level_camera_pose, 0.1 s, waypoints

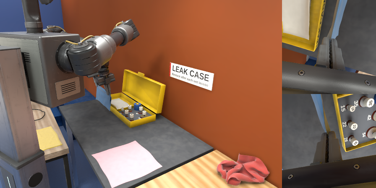R -206 433 1216, 16 98 9, 84 -18 51, 2. L -315 432 1393, 16 98 9, -84 18 -51, 2. Base. Camera 1427, 0 34 94, 100 -1 0
R449608554516598509584482551002 L421608598516598509416518449002 B500500500

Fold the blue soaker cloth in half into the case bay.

R458608578528595517581468549000 L430608623528595517420533450000
